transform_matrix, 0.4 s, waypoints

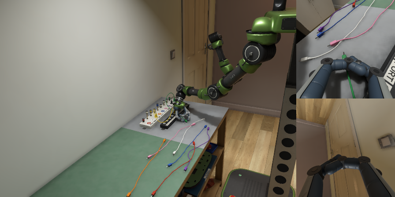R 538 -508 1213, 57 -63 -53, 78 62 9, 0, tips 0 -17 145, 12 -21 97, -12 20 147. L 530 116 819, -59 46 -66, 76 59 -28, 0, tips 0 16 145, 12 21 98, -12 -20 147. Base. Camera -52 1500 1624, 50 -78 -39, -85 -51 -7
right matrix: -0.272 0.778 0.566 0.538 0.468 0.621 -0.629 -0.508 -0.841 0.094 -0.534 1.213; gripper: 0.000; thumb: 0.000 -0.017 0.145; index: 0.012 -0.021 0.097; middle: -0.012 0.020 0.147
left matrix: -0.261 0.762 -0.592 0.530 0.668 0.585 0.459 0.116 0.697 -0.276 -0.662 0.819; gripper: 0.000; thumb: 0.000 0.016 0.145; index: 0.012 0.021 0.098; middle: -0.012 -0.020 0.147
base: 0.000 0.000 0.000

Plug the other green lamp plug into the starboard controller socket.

right matrix: -0.273 0.778 0.565 0.539 0.468 0.621 -0.629 -0.508 -0.840 0.093 -0.534 1.213; middle: -0.012 0.019 0.146
left matrix: -0.257 0.762 -0.595 0.528 0.673 0.583 0.456 0.116 0.694 -0.283 -0.662 0.816; gripper: 0.003; thumb: 0.000 0.021 0.148
